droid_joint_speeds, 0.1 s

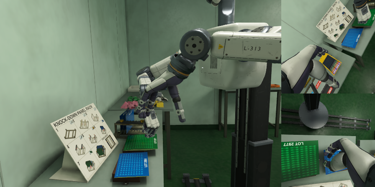R joints 62 35 -91 111 63 -82 -46, 413 -131 968, 33 -49 -81, -45 67 -59, 11, tips 15 33 124, 24 60 125, 6 60 125, -10 40 66, -21 39 59. L joints 55 77 -51 116 95 -61 -17, 477 294 1174, 0 0 -100, -64 77 0, 96, tips 15 12 123, 21 -106 124, 4 -106 125, -13 -107 122, -28 -104 102. Torso joints 873. Base. Camera 678 834 1336, -24 -96 -16, -97 25 -5

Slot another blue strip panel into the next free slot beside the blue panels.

[0.06, -0.73, -0.41, -0.20, -0.42, -0.08, -0.72, 0.88, 0.000, 0.000, 0.000, 0.000, 0.000, 0.000, 0.000, 0.000, 0.000, 0.000, 0.000, 0.000, 0.000, 0.000, 0.000, 0.00, 0.00, 0.00, 0.00, 0.00, 0.00, 0.00, 0.00, 0.000, 0.000, 0.000, 0.000, 0.000, 0.000, 0.000, 0.000, 0.000, 0.000, 0.000, 0.000, 0.000, 0.000, 0.000, 0.000, 0.000, 0.000, 0.00]
